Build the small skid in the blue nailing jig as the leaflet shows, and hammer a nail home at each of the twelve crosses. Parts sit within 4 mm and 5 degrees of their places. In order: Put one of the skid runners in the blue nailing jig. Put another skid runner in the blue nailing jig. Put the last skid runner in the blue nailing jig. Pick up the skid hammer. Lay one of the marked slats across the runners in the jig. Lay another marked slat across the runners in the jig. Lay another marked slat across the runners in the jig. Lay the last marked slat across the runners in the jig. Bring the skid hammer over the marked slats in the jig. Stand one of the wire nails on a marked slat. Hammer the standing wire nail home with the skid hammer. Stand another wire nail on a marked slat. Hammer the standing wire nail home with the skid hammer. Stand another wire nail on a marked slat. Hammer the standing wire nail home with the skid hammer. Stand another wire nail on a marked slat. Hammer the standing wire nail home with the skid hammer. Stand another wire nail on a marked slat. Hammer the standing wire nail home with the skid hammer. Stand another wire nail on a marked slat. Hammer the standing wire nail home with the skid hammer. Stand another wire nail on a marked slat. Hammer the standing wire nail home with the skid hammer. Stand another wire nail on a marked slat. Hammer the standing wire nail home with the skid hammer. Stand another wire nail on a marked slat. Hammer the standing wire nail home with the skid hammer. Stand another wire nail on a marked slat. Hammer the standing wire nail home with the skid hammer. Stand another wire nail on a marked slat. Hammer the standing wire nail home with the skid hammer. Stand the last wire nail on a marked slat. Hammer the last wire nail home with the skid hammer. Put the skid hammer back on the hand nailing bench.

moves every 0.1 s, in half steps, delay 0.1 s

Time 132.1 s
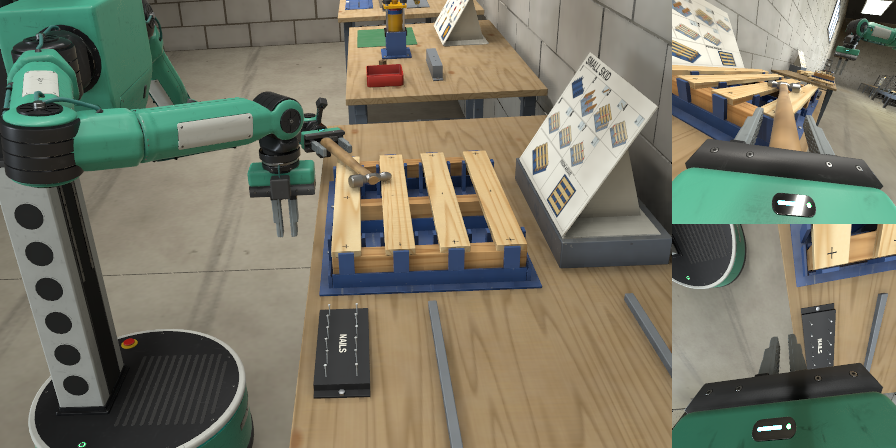C527 R472646532501600500600499498014e397580477 L492666681536497407407494464059e382660752

L498498500500500500460
L498498500500500500468
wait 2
L498498500500500498500
L498496500504500490500
L496494500507500480500
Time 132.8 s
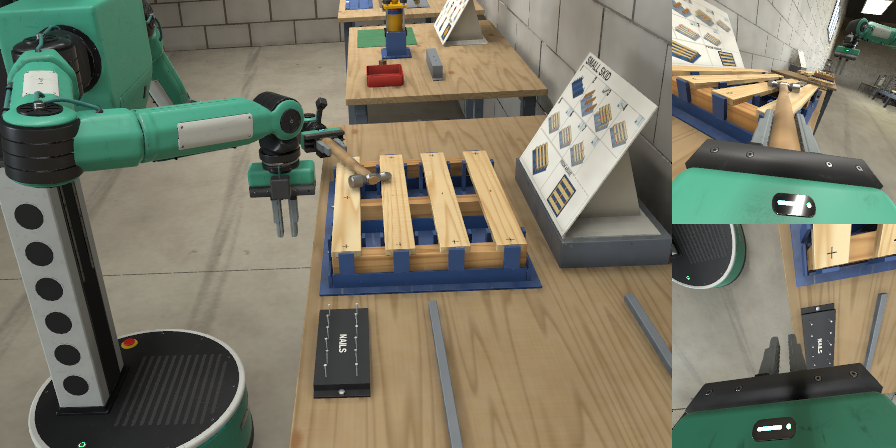C527 R472646532501600500600499498014e397580477 L492666681536497407407495464032e381660752

L494488498511498470500
L492484498515498466500
L492482498515498464500
L492484498515498462500
L490484496513498462500
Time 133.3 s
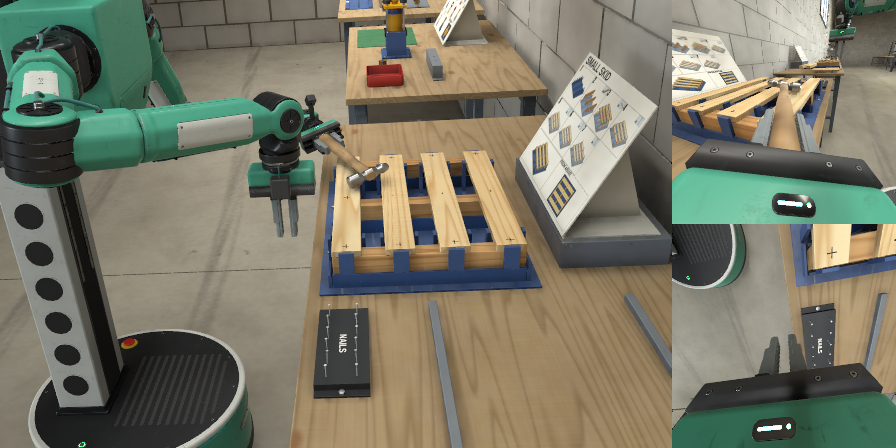C527 R472646532501600500600499498014e397580477 L490663680536498407410526464032e380662751

L488484496513498464500
L488484496513498464500
L488484496515500464500
L486486496513498464500
L486488494513498464500
